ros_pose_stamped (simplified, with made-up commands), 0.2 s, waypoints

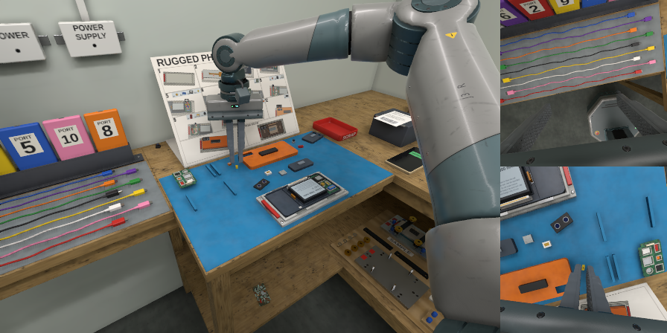R 642 -270 36, 0 0 -100, 36 93 0, 11. L 554 249 226, 0 0 -100, 0 -100 0, 128. Base. Head -28 34. Camera 133 -42 384, 73 -39 -56, -47 -88 0
right_pose: {position: {x: 0.6421, y: -0.2703, z: 0.0359}, orientation: {x: 0.182, y: 0.983, z: 0.001, w: 0.001}}
right_gripper: {position: 0.0110}
left_pose: {position: {x: 0.5543, y: 0.2490, z: 0.2265}, orientation: {x: -1.000, y: -0.001, z: 0.001, w: 0.001}}
left_gripper: {position: 0.1280}
base: {forward: 0.0000, left: 0.0000, turn_left: 0.000}
head: {pan: -0.488, tilt: 0.594}

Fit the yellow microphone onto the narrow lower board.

right_pose: {position: {x: 0.6422, y: -0.2699, z: 0.0229}, orientation: {x: 0.179, y: 0.984, z: -0.001, w: -0.002}}
left_pose: {position: {x: 0.5541, y: 0.2481, z: 0.2267}, orientation: {x: -1.000, y: -0.001, z: 0.001, w: 0.001}}
base: {forward: 0.0005, left: -0.0002, turn_left: 0.000}
